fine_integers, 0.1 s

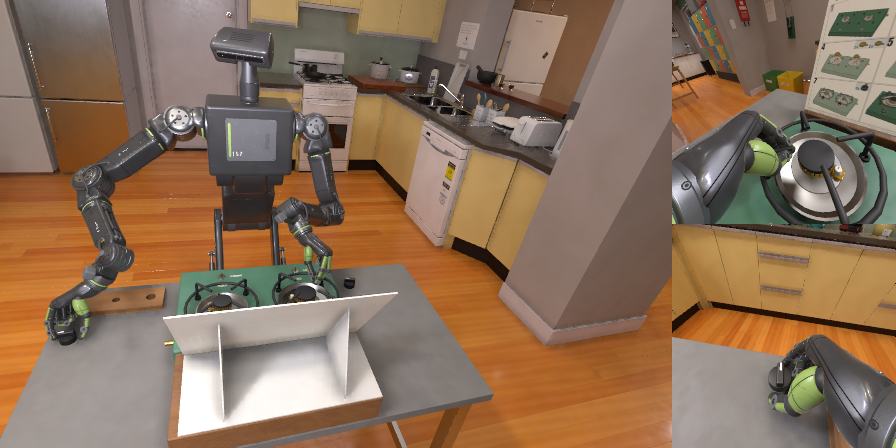R 522 -489 14, 50 -6 -86, -15 -99 -1, 30, tips 15 16 124, 16 77 125, 6 44 75, -10 40 67, -22 39 60. L 515 147 118, 50 -13 -86, -54 -82 -19, 0, tips 16 -46 122, 24 -51 125, 5 -44 120, -11 -44 56, -22 -42 50. Camera 1334 -94 799, -82 28 -50, 26 96 11
52208,-48926,1419,29980,-2270,8158,2953,1537,1556,12414,1563,7658,12490,627,4361,7457,-993,3994,6656,-2159,3916,6005,51471,14665,11819,-28491,9361,-8270,0,1596,-4624,12203,2383,-5076,12526,529,-4353,12042,-1069,-4393,5609,-2218,-4175,5045

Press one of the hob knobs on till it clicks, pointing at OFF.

52168,-49031,1309,29993,-2274,8137,3059,1478,1695,12416,1462,7702,12489,627,4366,7480,-977,4004,6624,-2107,3944,5983,51470,14665,11924,-28491,9352,-8335,0,2128,-7753,10313,1730,-2951,11414,464,-3513,11453,-1079,-4372,5561,-2180,-4175,5041
